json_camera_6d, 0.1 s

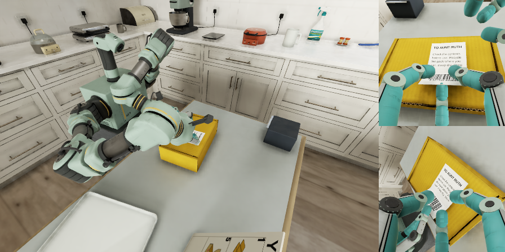R -2 18 584, 27 10 96, -25 97 -3, 26, tips 0 -21 147, 18 10 147, -18 10 147. L -46 -3 673, 84 52 17, -5 38 -93, 22, tips 0 19 147, 17 -10 147, -16 -9 146. Base. Camera 555, -1 -76 -64
{"right": {"position": [-0.002, 0.018, 0.584], "rotation": [0.930, 0.232, -0.284, -0.251, 0.968, -0.029], "gripper": 0.026, "thumb": [0.000, -0.021, 0.147], "index": [0.018, 0.010, 0.147], "middle": [-0.018, 0.010, 0.147]}, "left": {"position": [-0.046, -0.003, 0.673], "rotation": [0.543, -0.768, -0.340, -0.047, 0.377, -0.925], "gripper": 0.022, "thumb": [0.000, 0.019, 0.147], "index": [0.017, -0.010, 0.147], "middle": [-0.016, -0.009, 0.146]}, "base": [0.000, 0.000, 0.000]}

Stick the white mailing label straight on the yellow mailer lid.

{"right": {"position": [0.009, 0.010, 0.620], "rotation": [0.968, 0.158, -0.195, -0.170, 0.984, -0.048], "gripper": 0.026, "thumb": [0.000, -0.021, 0.147], "index": [0.019, 0.011, 0.147], "middle": [-0.018, 0.011, 0.147]}, "left": {"position": [-0.046, -0.003, 0.672], "rotation": [0.543, -0.767, -0.340, -0.047, 0.377, -0.925], "gripper": 0.022, "thumb": [0.000, 0.019, 0.147], "index": [0.017, -0.010, 0.147], "middle": [-0.016, -0.009, 0.146]}, "base": [0.000, 0.000, 0.000]}
